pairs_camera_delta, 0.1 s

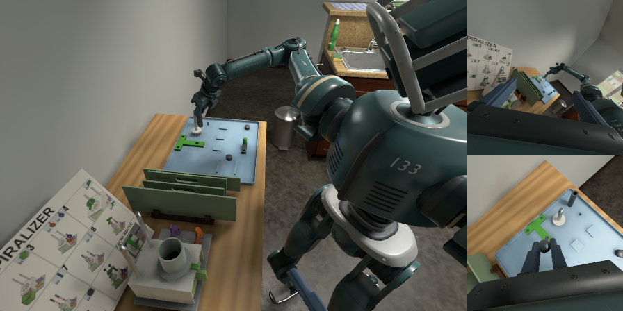R -142 -181 986, -39 46 80, 60 -53 60, 21. L 19 169 250, -40 -54 75, 82 -57 3, 110. Base. Camera 715, 1 -75 -66

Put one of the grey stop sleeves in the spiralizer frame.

R: position x=-4 y=+27 z=-61 rotation rx=-0.3 ry=-3.4 rz=-3.6 grip=-19 | L: position x=+0 y=+0 z=+0 | base forward=+0 left=+0 turn_left=+0.0
